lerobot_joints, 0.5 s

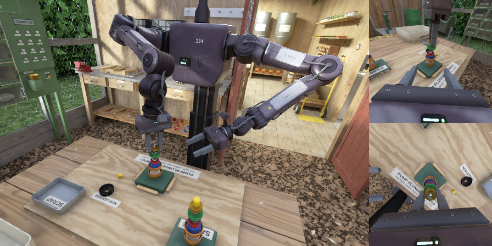R joints 101 -5 -113 68 -72 18 106, 514 57 171, 1 0 -100, 84 -54 1, 29. L joints 30 83 -89 125 24 4 51, 409 161 144, 67 -66 -33, -70 -71 1, 70. Torso joints 833. Base. Camera 948 387 540, -80 -40 -45, -47 88 5
{"right_j1.pos": 100.6, "right_j2.pos": -4.7, "right_j3.pos": -113.0, "right_j4.pos": 67.7, "right_j5.pos": -71.6, "right_j6.pos": 18.2, "right_j7.pos": 105.8, "right_grip.pos": 26, "left_j1.pos": 30.1, "left_j2.pos": 83.0, "left_j3.pos": -88.9, "left_j4.pos": 125.3, "left_j5.pos": 23.6, "left_j6.pos": 3.7, "left_j7.pos": 50.9, "left_grip.pos": 64, "t1.pos": 832.7, "forward.pos": 0.0, "left.pos": 0.0, "turn_left.pos": 0.0}

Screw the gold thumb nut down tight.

{"right_j1.pos": 101.1, "right_j2.pos": -5.0, "right_j3.pos": -113.7, "right_j4.pos": 67.7, "right_j5.pos": -71.3, "right_j6.pos": 19.1, "right_j7.pos": 125.5, "right_grip.pos": 36, "left_j1.pos": 30.1, "left_j2.pos": 83.0, "left_j3.pos": -88.9, "left_j4.pos": 125.2, "left_j5.pos": 23.7, "left_j6.pos": 3.8, "left_j7.pos": 50.9, "left_grip.pos": 64, "t1.pos": 832.7, "forward.pos": 0.0, "left.pos": -0.1, "turn_left.pos": 0.0}
